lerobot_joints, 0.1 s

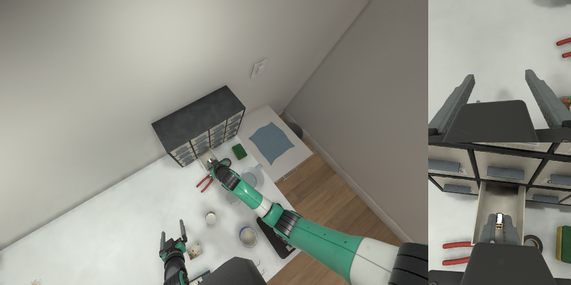R joints -17 2 85 -12 -52 20, 413 -113 899, 60 2 -80, 3 -100 0, 11. L joints 0 -31 113 0 -46 0, 241 199 900, 58 0 -81, 0 -100 0, 80. Torso joints 443. Base. Camera 247 -30 1654, 31 -20 -93, -54 -84 0
{"right_j1.pos": -17.1, "right_j2.pos": 2.4, "right_j3.pos": 84.9, "right_j4.pos": -11.6, "right_j5.pos": -52.1, "right_j6.pos": 19.8, "right_grip.pos": 14, "left_j1.pos": 0.0, "left_j2.pos": -31.3, "left_j3.pos": 113.4, "left_j4.pos": 0.1, "left_j5.pos": -46.3, "left_j6.pos": -0.1, "left_grip.pos": 100, "t1.pos": 442.9, "forward.pos": 0.0, "left.pos": 0.0, "turn_left.pos": 0.0}

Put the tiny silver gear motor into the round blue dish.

{"right_j1.pos": -19.8, "right_j2.pos": -7.9, "right_j3.pos": 96.4, "right_j4.pos": -8.9, "right_j5.pos": -51.9, "right_j6.pos": 15.0, "right_grip.pos": 0, "left_j1.pos": -0.1, "left_j2.pos": -31.4, "left_j3.pos": 113.4, "left_j4.pos": -0.1, "left_j5.pos": -46.3, "left_j6.pos": 0.0, "left_grip.pos": 100, "t1.pos": 443.0, "forward.pos": -0.1, "left.pos": 0.1, "turn_left.pos": 0.0}
